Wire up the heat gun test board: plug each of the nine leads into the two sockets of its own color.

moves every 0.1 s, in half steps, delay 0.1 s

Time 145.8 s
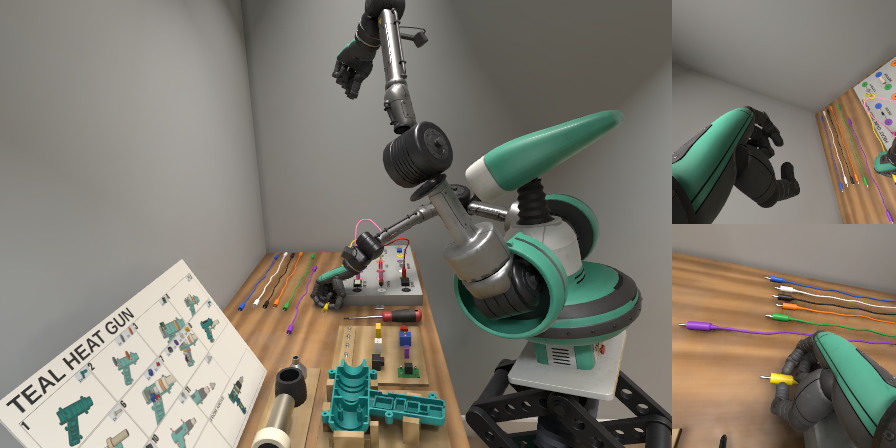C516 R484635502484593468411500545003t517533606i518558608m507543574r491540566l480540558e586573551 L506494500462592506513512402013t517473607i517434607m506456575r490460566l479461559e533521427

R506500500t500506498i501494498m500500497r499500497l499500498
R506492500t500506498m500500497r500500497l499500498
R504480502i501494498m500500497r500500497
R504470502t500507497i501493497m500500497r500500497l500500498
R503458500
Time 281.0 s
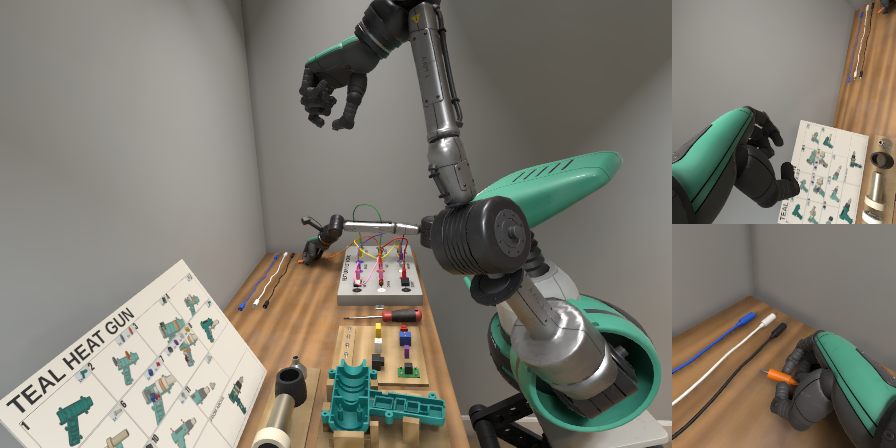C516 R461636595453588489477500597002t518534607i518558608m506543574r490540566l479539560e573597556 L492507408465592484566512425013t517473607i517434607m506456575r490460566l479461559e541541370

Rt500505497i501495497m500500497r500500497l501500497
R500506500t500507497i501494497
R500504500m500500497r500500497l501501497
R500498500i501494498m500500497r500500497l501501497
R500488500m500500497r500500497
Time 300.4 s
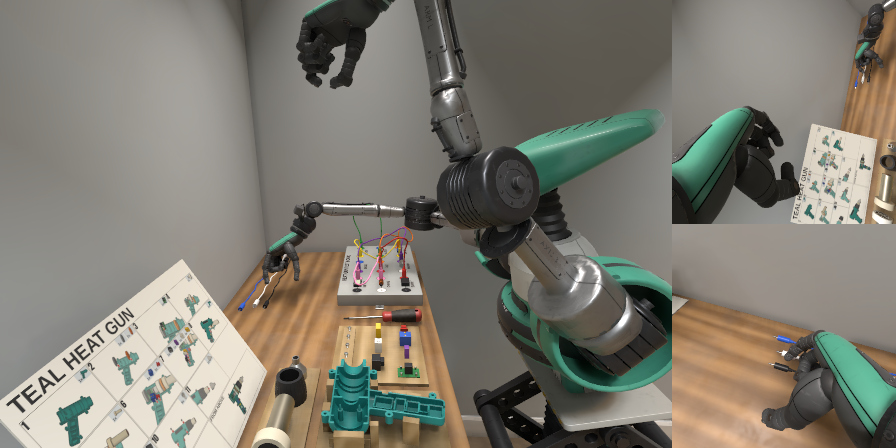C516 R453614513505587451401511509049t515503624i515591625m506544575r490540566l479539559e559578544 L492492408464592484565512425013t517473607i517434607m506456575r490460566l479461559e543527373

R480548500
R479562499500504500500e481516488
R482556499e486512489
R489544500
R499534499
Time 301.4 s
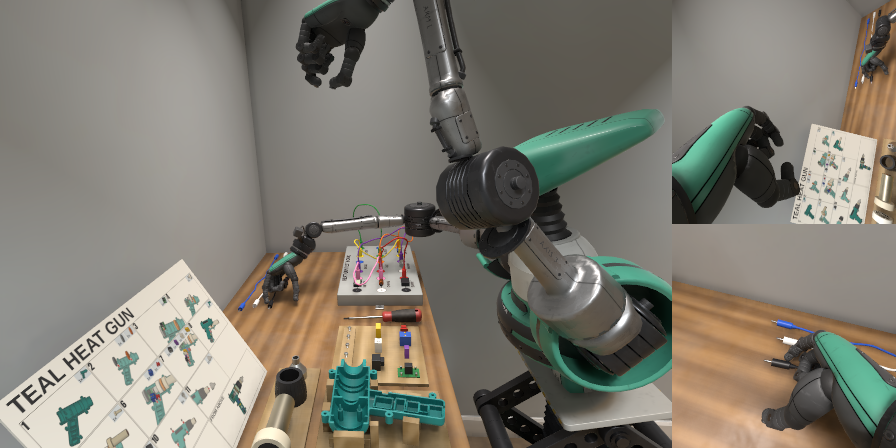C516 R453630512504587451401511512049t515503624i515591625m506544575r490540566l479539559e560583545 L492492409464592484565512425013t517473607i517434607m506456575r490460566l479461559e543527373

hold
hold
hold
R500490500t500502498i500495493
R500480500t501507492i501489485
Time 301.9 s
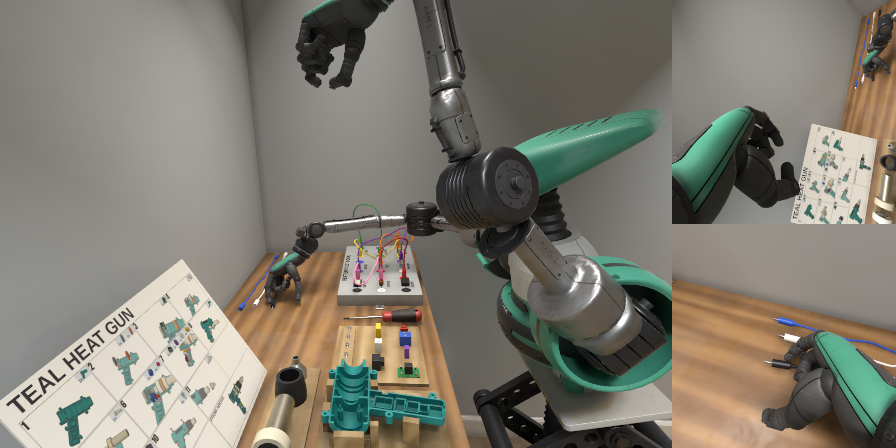C516 R453629512504587451401511511047t515504624i515588624m506544575r490540566l479539559e560583545 L492492408464592484565512425013t517473607i517434607m506456575r490460566l479461559e543527373

R500474500t501512483i501489484
R500476500i501490490
R500482500t500510490i501490496
R500490500t500510497i501491499
R501494499t501511499
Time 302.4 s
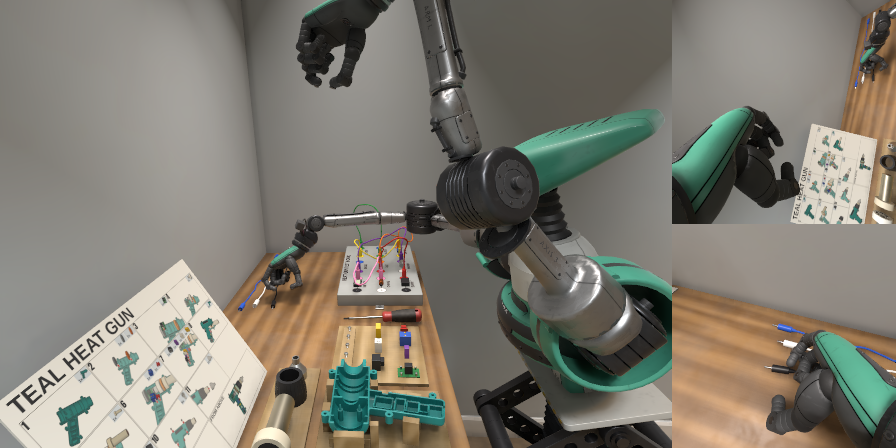C516 R453624512504587451401511511021t516521606i517570608m506544575r490540566l479539559e560581545 L492492408464592484565512425013t517473607i517434607m506456575r490460566l479461559e543527373

Rt500503500i500499500
R499496499500500503500t500502498i501494497m500500498r500500498l500500499
R497496497500500506500t500495500i500498500m499500500r500501500l500500501
R496496496502500507500t501501500l500500501
R494496497502500507500t501505499i501496499m500500501r500501500l501500500
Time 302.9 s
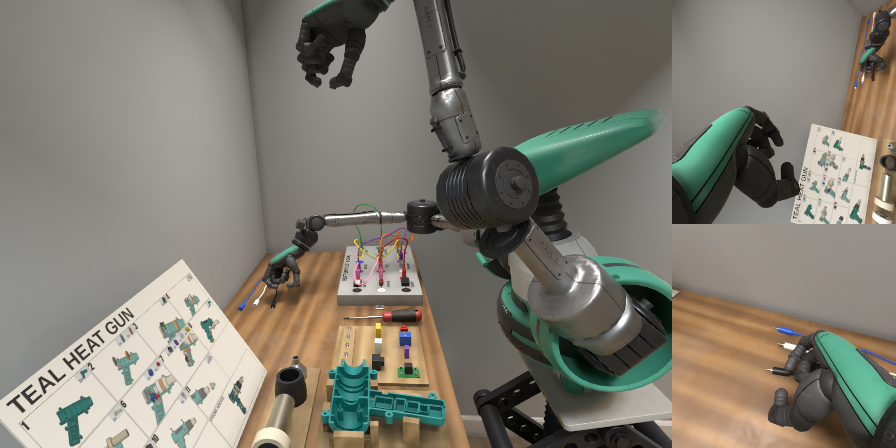C516 R452623512501587451401508511016t517524606i517566607m506543574r490541566l479539560e561581546 L492492409464592484565512425013t517473607i517434607m506456575r490460566l479461559e543527373

R494496497502500507500t501516495i502486494m501500497r500500497l501500497
R496496496500500508500t500501501i500501501m501500500r500499500l501500500
R497496497500500508500t500497502m500500501l500500501
R497496497502500507500
R497498497501500504500
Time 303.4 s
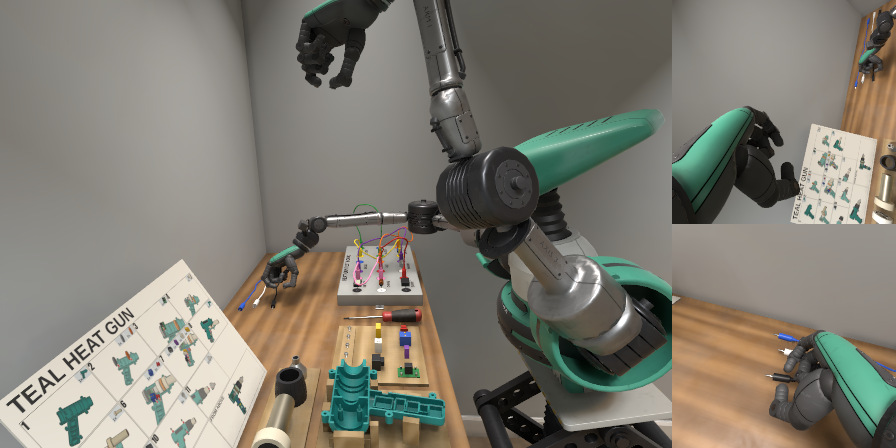C516 R451623511495588452401501511011t517529606i518565608m506543574r490540566l479539559e562582546 L492492409464592484565512425013t517473607i517434607m506456575r490460566l479461559e543527373

hold
hold
hold
R490518502500488500500
R477536503500474500500
R472550503500468500500
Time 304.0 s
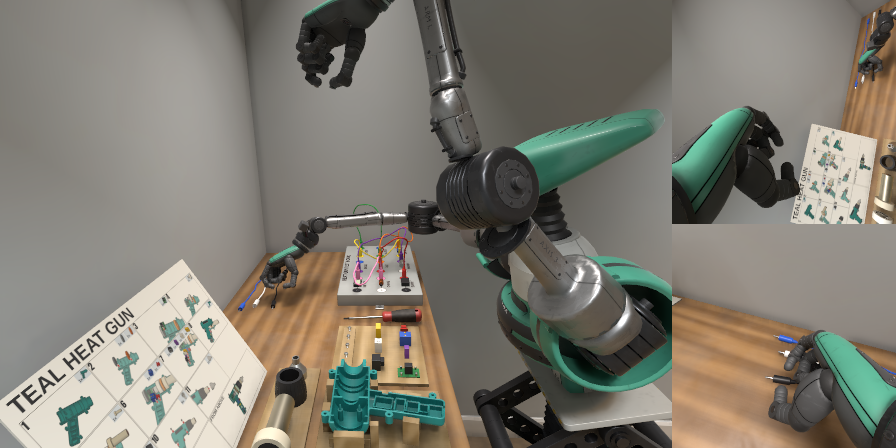C516 R450624511496588452400500509012t518528606i518566608m506543574r490540566l479539560e561583546 L492492409464592484565512425013t517473607i517434607m506456575r490460566l479461559e543527373

R475550500499472501500
R486544500499484501500
R497532500501494501500
R501516501
hold
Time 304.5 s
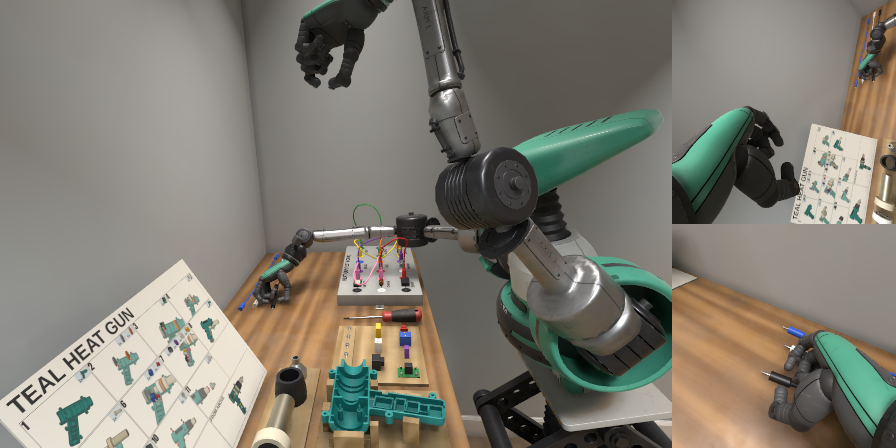C516 R446636511505588452401500490012t518528606i518566608m506543574r490540566l479539560e552590537 L492492408464592484565512425013t517473607i517434607m506456575r490460566l479461559e543526373

hold
hold
Rt500503500i500497500
Rt500505500i500495500
hold
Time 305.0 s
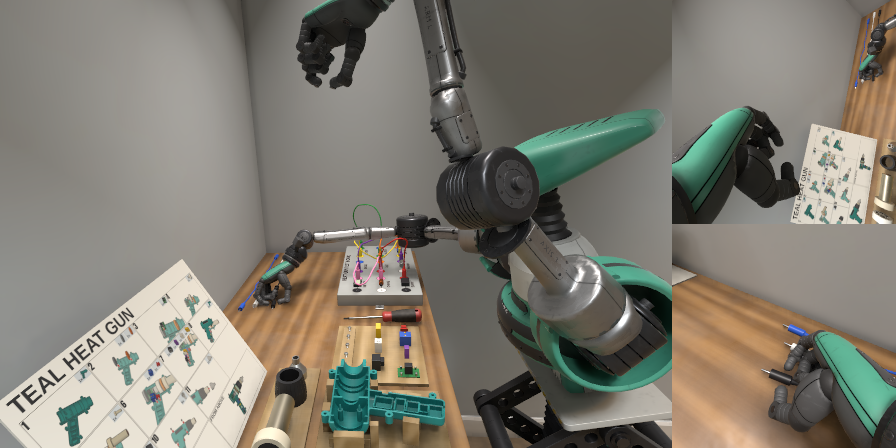C516 R446636511505588452401500490011t518529606i518565608m506543574r490540566l479539560e552590537 L492492408464592484565512425013t517473607i517434607m506456575r490460566l479461559e543527373

Ri501495500
Ri501495500
Rt500502500i501495500
Rt500502500i500495500
Rt500500499i500499499
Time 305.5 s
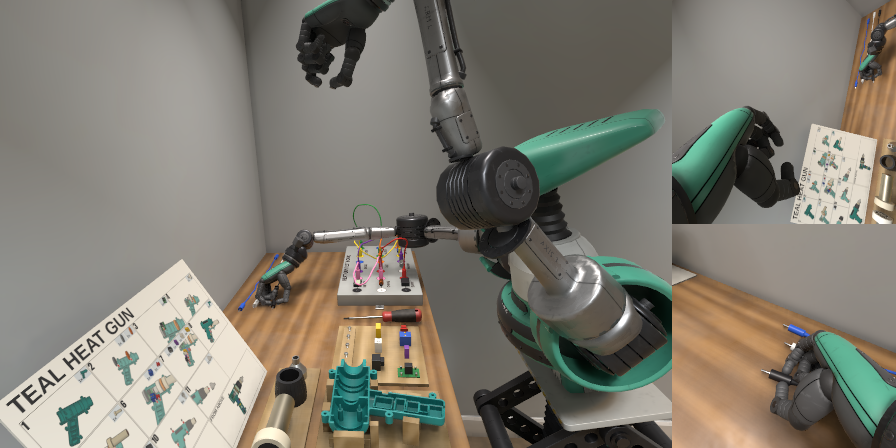C516 R446636511505588452401500490002t518533606i519558608m506543574r490540566l479539560e552590537 L492492408464592484565512425013t517473607i517434607m506456575r490460566l479461559e543527373

Rt500502498i500497498m500500498r500501498l500500498
Rt501506497i501495497m500500497r500500497
Rt500503498i500497498m500500497r500500497l501500497
R500492500t500503499i501496498m500500497r500500497
R500484500t500501500i500498499m500500497r500500497l501501498e500486503
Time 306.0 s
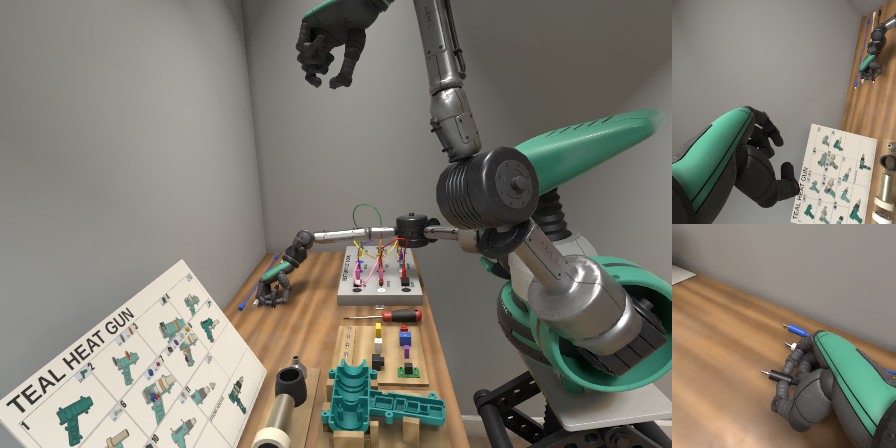C516 R446636511505588452401500490001t518534605i519557607m506543571r490540563l479539557e552590537 L492492408464592484565512425013t517473607i517434607m506456575r490460566l479461559e543527373

R500472500t499500500i500499499m500500497r500500497l500500498
R501466501t500500499m500500497l500500498
R501456501t500501499i501496499m500500497r500501498l500501498
R501450499t500502499m500501498
R501464499
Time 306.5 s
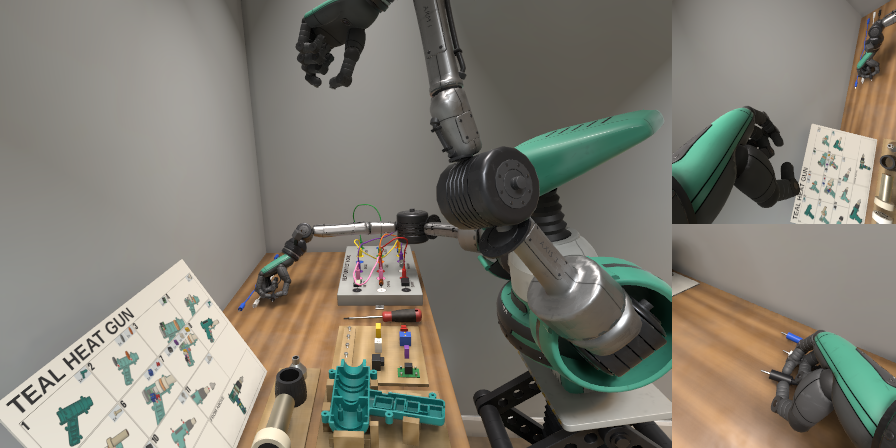C516 R446628512505588452401500490002t518534605i519557607m506544566r490540559l479540554e552585538 L492492409464592484565512425013t517473607i517434607m506456575r490460566l479461559e543526373

hold
hold
hold
hold
R518472498516504501500
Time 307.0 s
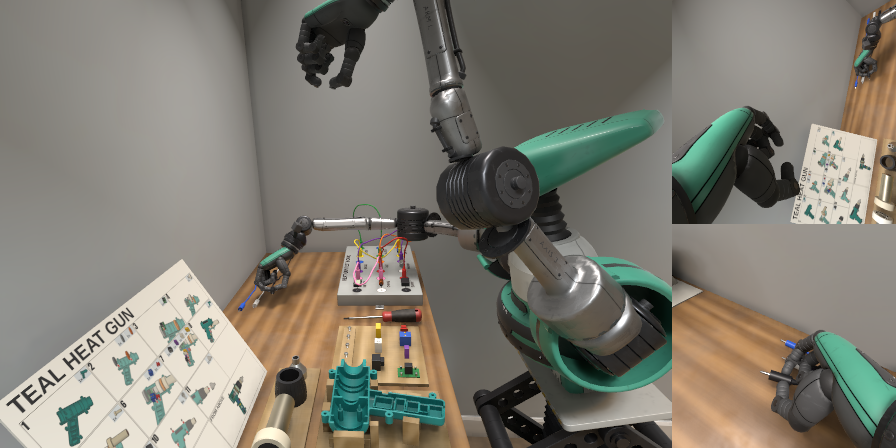C516 R446625512505588452401500490002t518534606i519557608m506544566r491541559l479541553e552585538 L492492409464592484565512425013t517473607i517434607m506456575r490460566l479461559e543527373

R538446498530508504500
R545438499538512504500r499501500
R541452498540512502500t500503499i500496498r499501499
R534462497538512501500t501504498i501495497m500500499l500501499e526456514
R531468497538510501500t501505498i501494497m500500498r500501498l500501498
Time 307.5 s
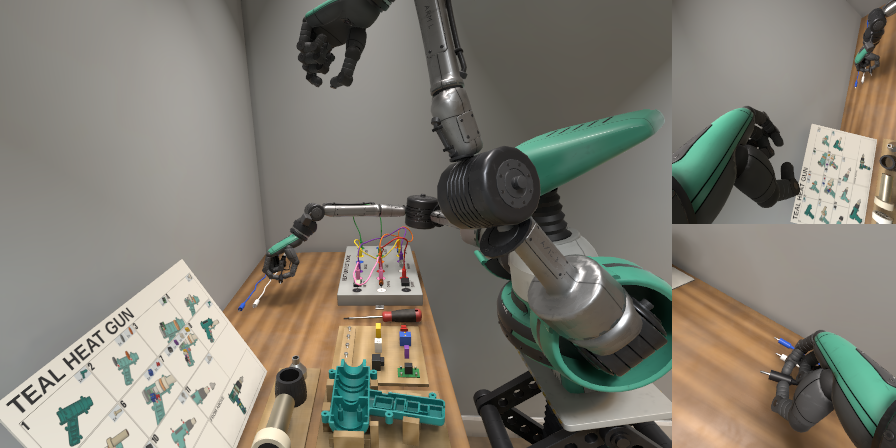C516 R454614512499598478400499498002t518534606i519557608m506544566r490541559l479541553e562574546 L492492409464592484565512425013t517473607i517434607m506456575r490460566l479461559e543527373

R533474498540510499500
R533478498540510499500t501506498i501493497m500500498r500501498
R533484498538512498500
R533488498540512497500t500507497
R535496498540512497500i501493496
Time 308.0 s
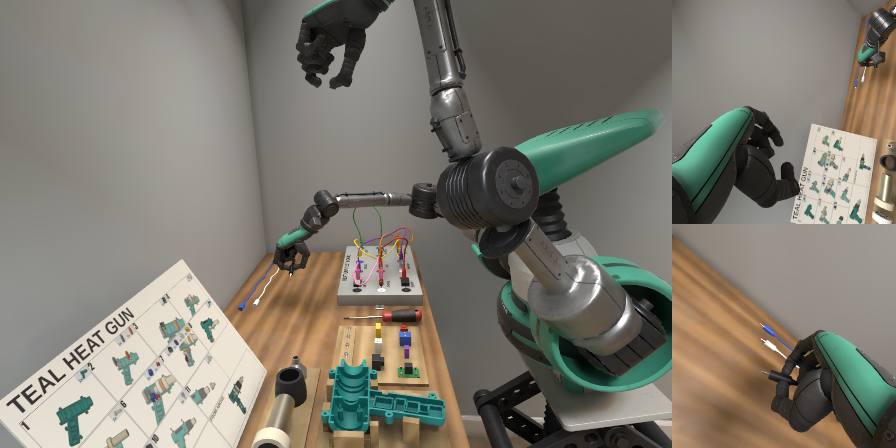C516 R462608513499599512400498507001t518534606i519556608m506545563r490543556l478542551e563568546 L492492409464592484565512425013t517473607i517434607m506456575r490460566l479461559e543527373

R535500498540512497500
R537506499540512494500e487482487
R537508499540512494500e483482486
R541510498538512492500e484484485
R545516499538512492500e483490483
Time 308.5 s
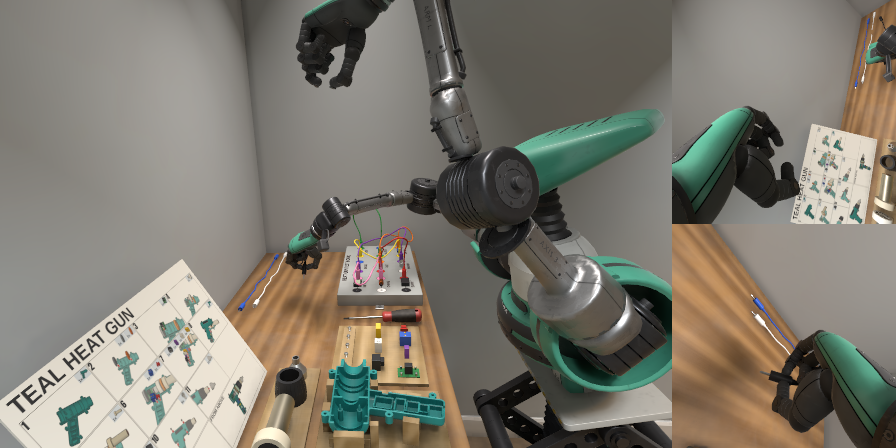C516 R471608515504591542401497516001t517534606i519556608m506545563r490543556l478542551e561564544 L492492409464592484565512425013t517473607i517434607m506456575r490460566l479461559e543526373

R548518499538512492500e481490482
R554522502538512492500
R568524502534510491500
R583526503527510493500
R591518504515506496500
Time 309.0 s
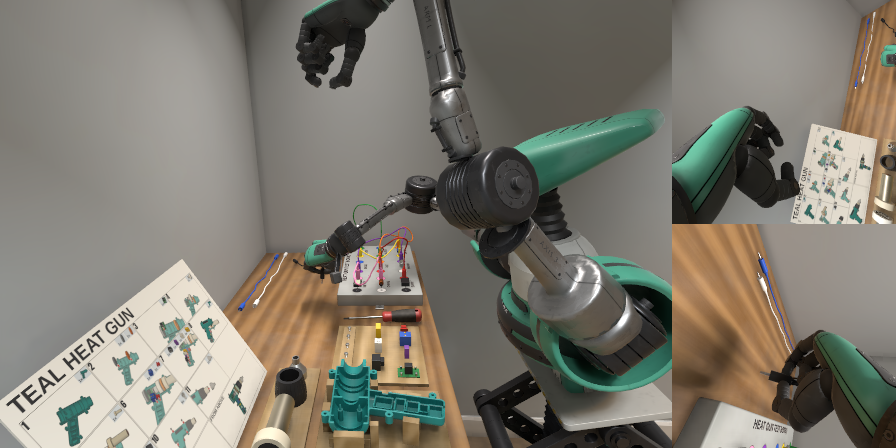C516 R485613516514572568403495524001t517534606i519556608m506545563r490543556l478542551e558563541 L492492408464592484565512425013t517473607i517434607m506456575r490460566l479461559e543527373

R589508506e537502525
R579502504
R565498502
R540498499
R514498500500502497500
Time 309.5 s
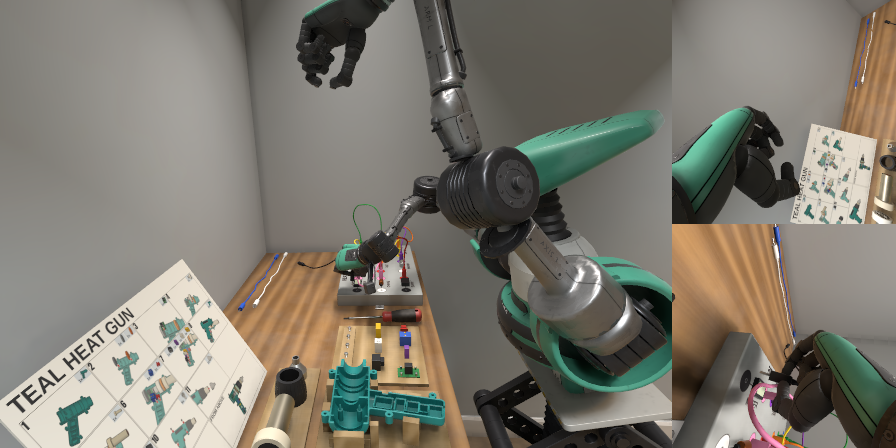C516 R505615517516567573404495526001t517534606i519556608m506545563r490543556l478542551e566564547 L492492409464592484566512425013t517473607i517434607m506456575r490460566l479461559e543527373

Rt501505498i501495497m500501500
Rt501503499i501496499
Rm500500502r500500501l500500501
Ri501496498r500500502l500499501
Rm500499502
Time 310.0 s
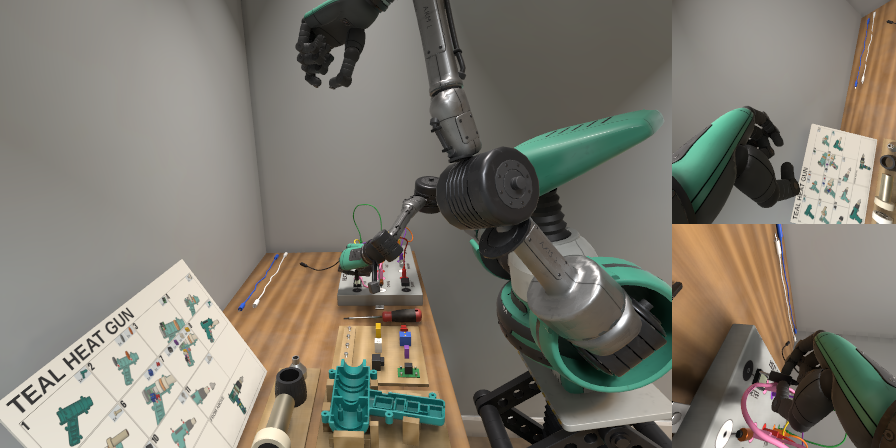C516 R507615517517567572404496527002t517534606i519557609m506545563r490543556l478542551e566565547 L492492408464592484565512425013t517473607i517434607m506456575r490460566l479461559e543527373

R501502499
R503510497
R503518494
R501518496
R501514499
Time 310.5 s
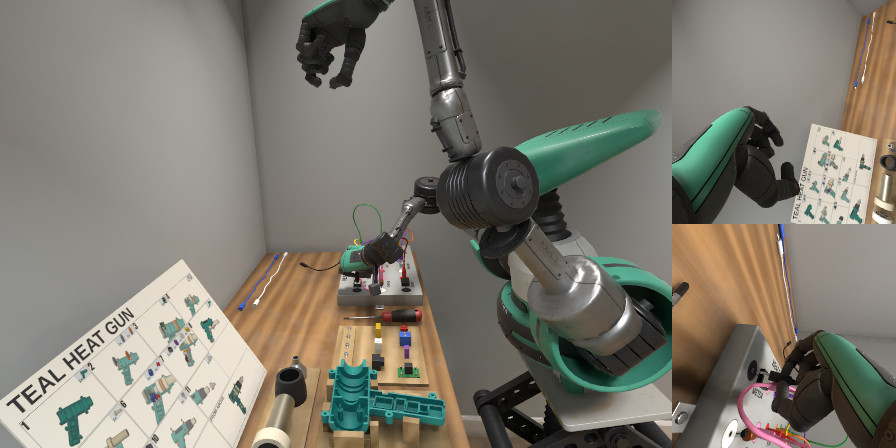C516 R508616517517567572404496527001t517534606i519557608m506544565r490543558l478541552e566565547 L492492408464592484565512425013t517473607i517434607m506456575r490460566l479461559e543527373

R500510500
R501506499
R500502494
R498500490
R498500487
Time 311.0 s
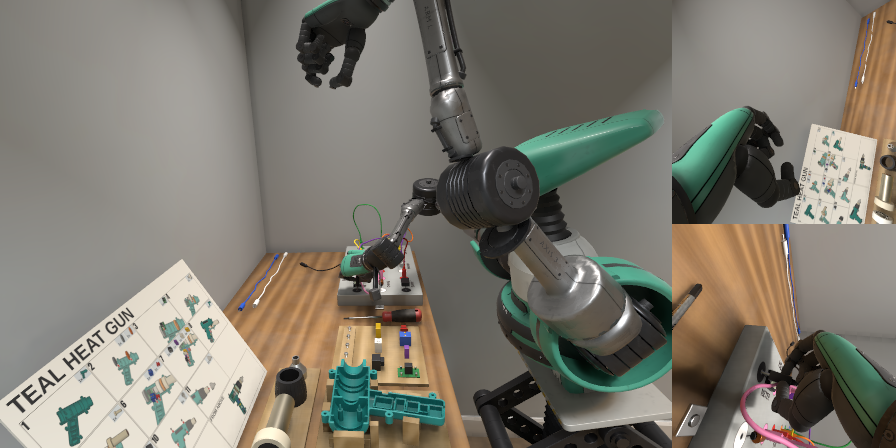C516 R508619516517567572404496527001t517534606i519557608m506544565r490543558l478541552e564566546 L492492409464592484565512425013t517473607i517434607m506456575r490460566l479461559e543527373

R500500489
hold
hold
R500502500
hold
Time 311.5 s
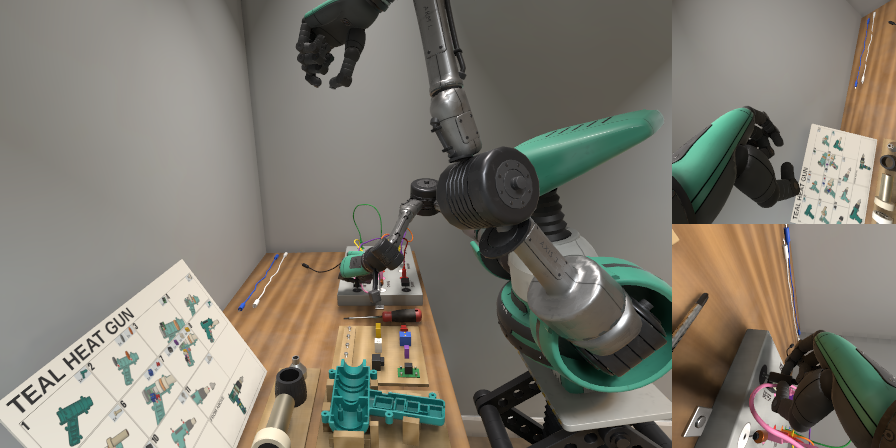C516 R507619514517567572404496527002t518534606i519557608m506544565r490543558l478541552e563566545 L492492409464592484565512425013t517473607i517434607m506456575r490460566l479461559e543527373

Rm500500501r500499501l501500501
Rt501505498i501494497r500499500
Rt501509496i501491495
R501500499t502517491i503484490
R500502497t503522486i505479485m500500499
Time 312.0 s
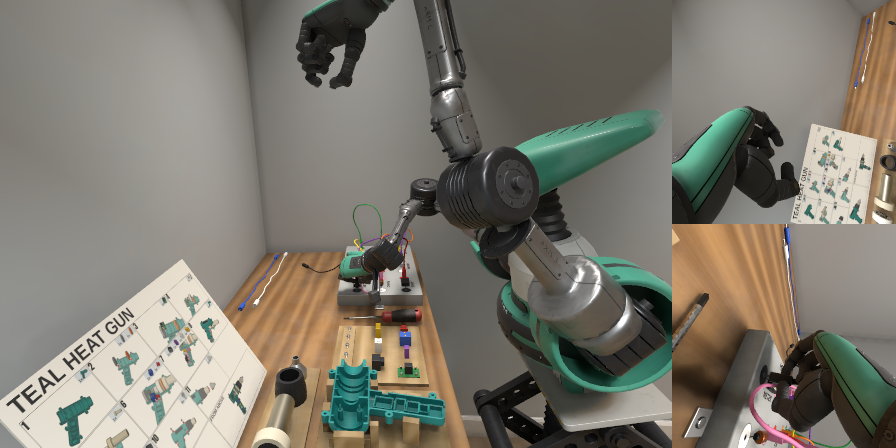C516 R507619514517567572404496527001t517535606i518557608m506544566r490542558l479541553e563566545 L492492409464592484565512425013t517473607i517434607m506456575r490460566l479461559e543527373

R500506497t504524484i506477482m500500498r500501499l500501499
R501512499t504526481i506474479m500501498r500501498
R503518497t505527480i507473478m500501498l500501498
R503520497
R503522497t505527480i507473477
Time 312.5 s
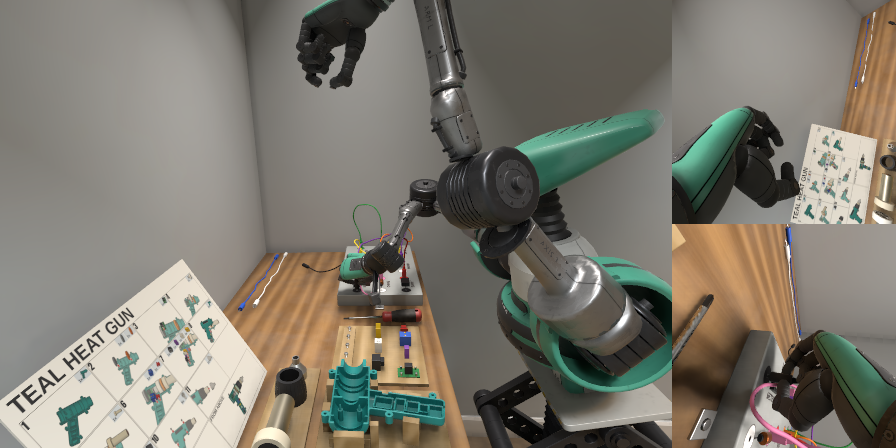C516 R507621514517567572404495527000t517536606i518558609m506545563r490543557l478542551e562567545 L492492409464592484565512425013t517473607i517434607m506456575r490460566l479461559e543527373

R503520500i507472476e496500496
R501516499
hold
hold
hold
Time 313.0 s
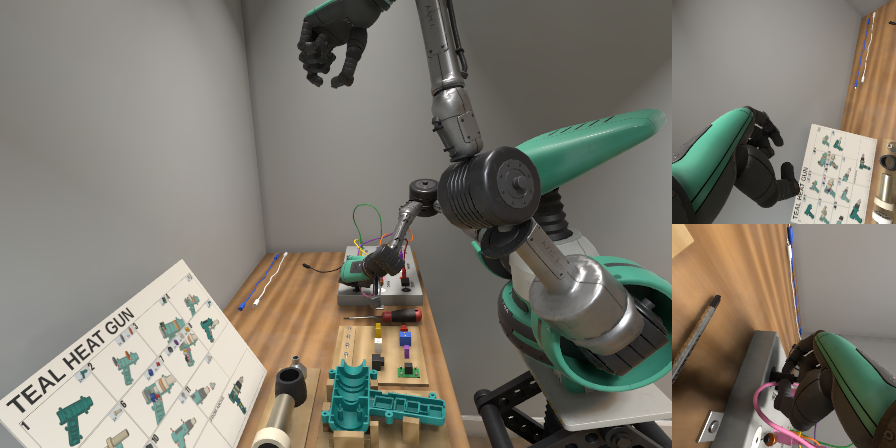C516 R507622514517567572404494528000t516537605i518559609m506545563r490543556l478542551e562566545 L492492408464592484565513425013t517473607i517434607m506456575r490460566l479461559e543527373

R501508499i507472477
R503502500t505521486i506476482m500499501r500500501l501499501
R500498500t503508496i502490492m500499505r500499504l501498504
R501496499t502494501i500505498m500497508r500498508l500499505
R500490494t501490502i499508498m500499508r500499504l500498506
R498480490t501489503i499509500m500500503r500500503
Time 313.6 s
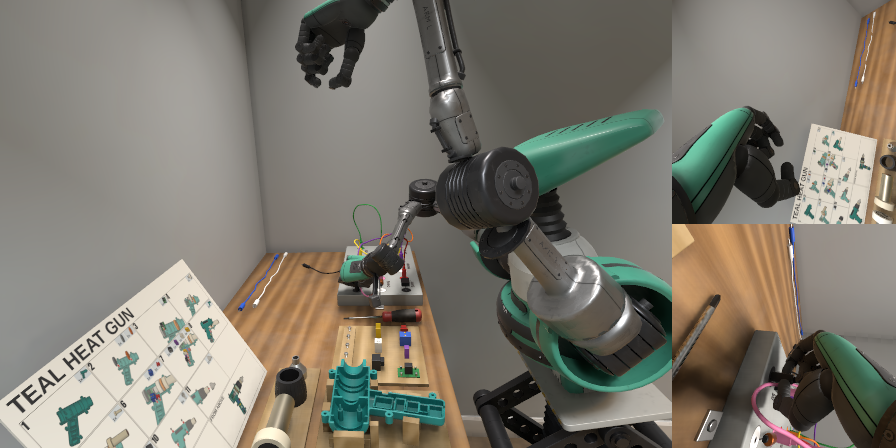C516 R507622514518567572404496527002t518535606i518561607m507543570r490541562l478540555e562566545 L492492408464592484566512425013t517473607i517434607m506456575r490460566l479461559e543527373

R496456487t500495500i500505500m500500502r500500503l501499503e497476489
R496434485i500501500m500501503e501450484
R497410486i500499500l500500501e514424483
R498402490r500499501e522422483
R500430494e520446488
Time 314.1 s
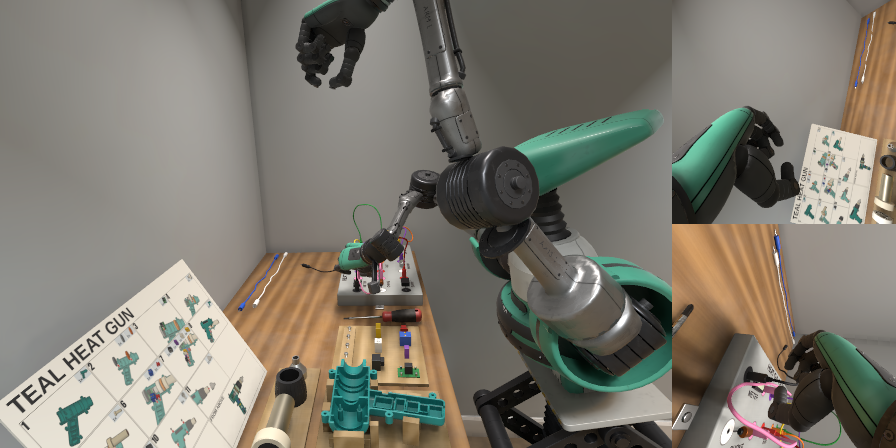C516 R506606511517567572404496527013t518527606i517567607m507544574r490541565l479539559e564553541 L492492408464592484566512425013t517473607i517434607m506456575r490460566l479461559e543526373

R501472499e510478496
Re503496500
hold
R497498503497502500500
R479490519492512503500
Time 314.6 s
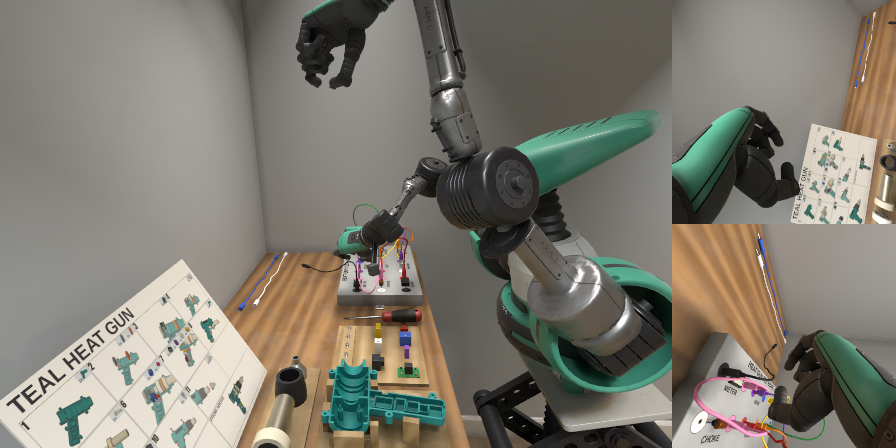C516 R506600510518567572404496527013t518527606i517566608m507544575r490540566l478539560e565550541 L492492409464592484565512425013t517473607i517434607m506456575r490460566l479461559e543526373

R460482536483526506500
R454480545479532507500
R457482542480534509500
R462484539482534510500
R465484536480534512500
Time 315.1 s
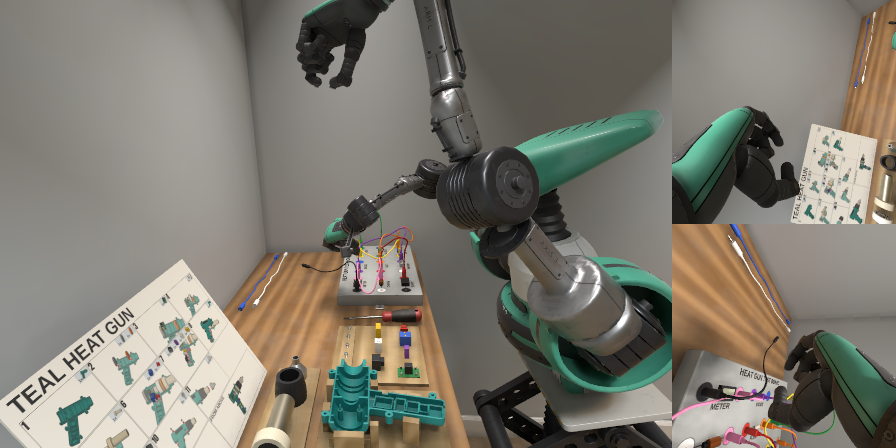C516 R497597519529578556413497550013t518527606i517566608m507544575r490540566l478539560e564552541 L492492409464592484565512425013t517473607i517434607m506456575r490460566l479461559e543527373

R471486536482532513500e497498497
R472488534483532514500
R472488534485534516500
R475490534485534516500
R477490536486534517500
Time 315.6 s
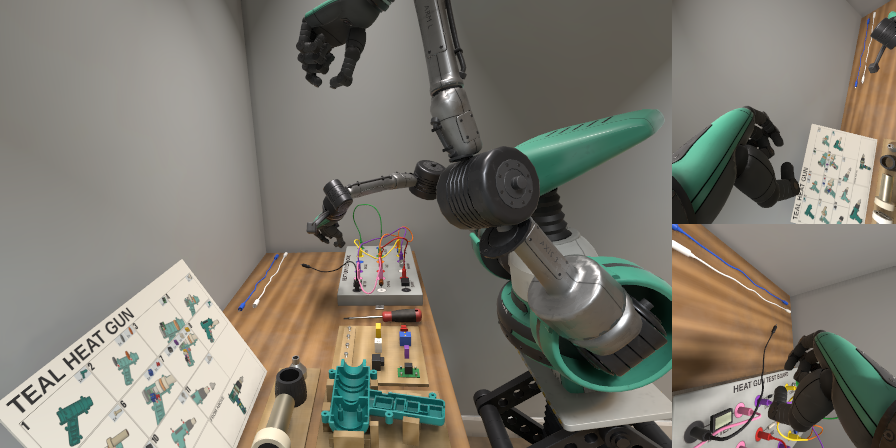C516 R490594527533589533433497574013t518527606i517566608m507544575r490540566l478539560e563553540 L492492409464592484565512425013t517473607i517434607m506456575r490460566l479461559e543527373

R478492534488532519500
R478494534488532519500
R481494534489534520500
R481494534490534519500
R482496536492534520500
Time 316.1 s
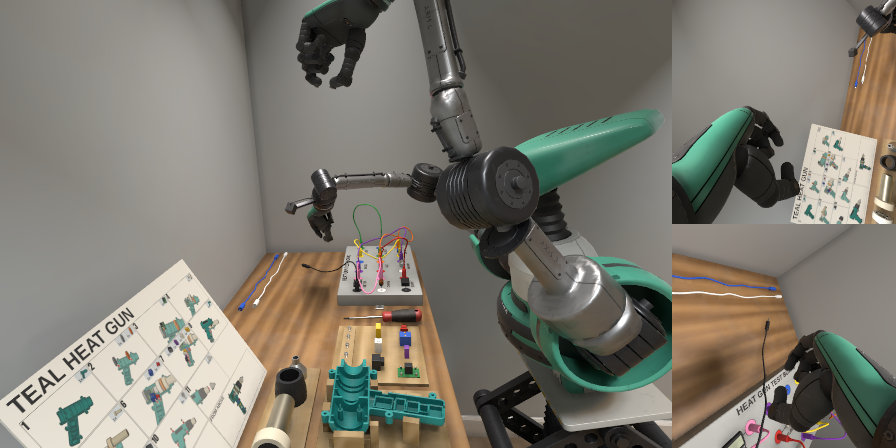C516 R484593535524596513458498591013t518527606i517566608m507544575r490540566l478539560e561554540 L492492408464592484565512425013t517473607i517434607m506456575r490460566l479461559e543527373

R482498536493534521500e499500499
R482498536493534521500
R484498534496534521500
R484500534498534523500
R484504534499534521500
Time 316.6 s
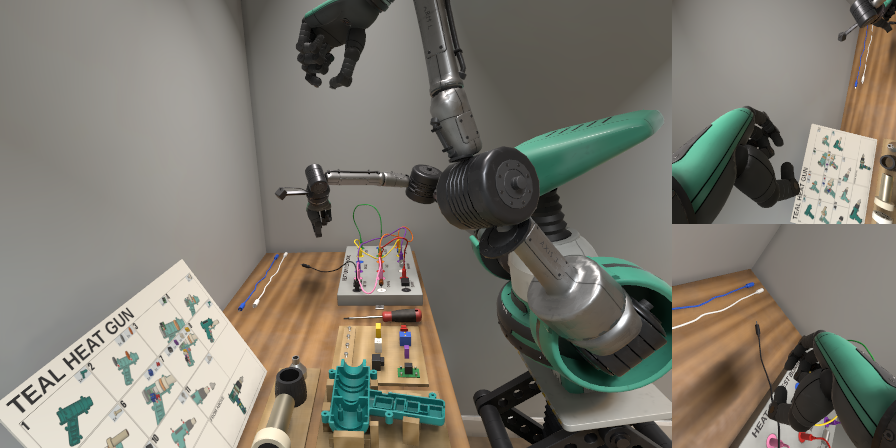C516 R479592543510599503484499599013t518527606i517566608m507544575r490540566l478539560e560555540 L492492408464592484565512425013t517473607i517434607m506456575r490460566l479461559e543527373

R485504536499534521500
R485506536502532521500
R485508536503534523500
R484508534503534523500
R485510533505534521500
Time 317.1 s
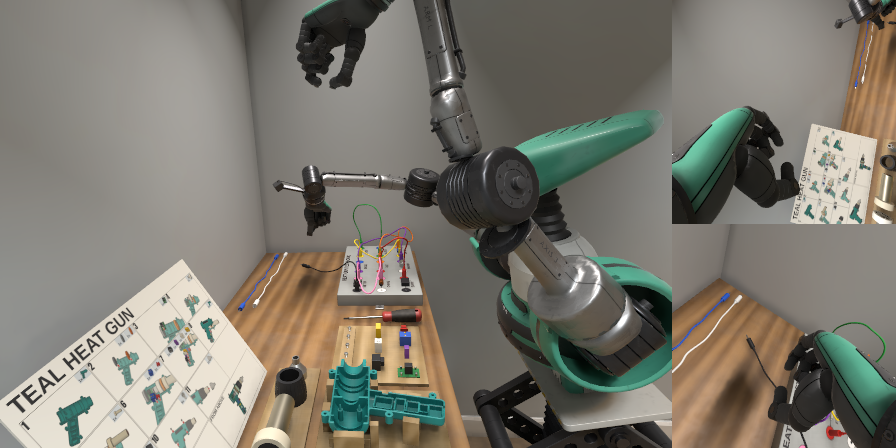C516 R473594553489599503518499598013t518527606i517566608m507544575r490540566l478539560e558558539 L492492409464592484565512425013t517473607i517434607m506456575r490460566l479461559e543527373

R486514534506534520500e489504492
R486518534507534521500
R485522533507534521500
R486526534509534520500
R484530534512534520500
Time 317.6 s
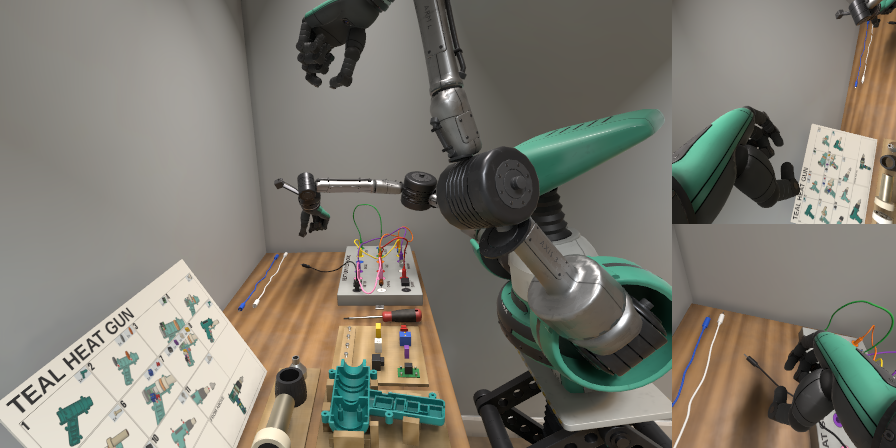C516 R469598562473595514547500589013t518527606i517566608m507544575r490540566l478539560e554561537 L492492408464592484565512425013t517473607i517434607m506456575r490460566l479461559e543527373

R484536534513534518500
R484548537514532517500
R482558541513530515500
R478576548507520510500
R477584550
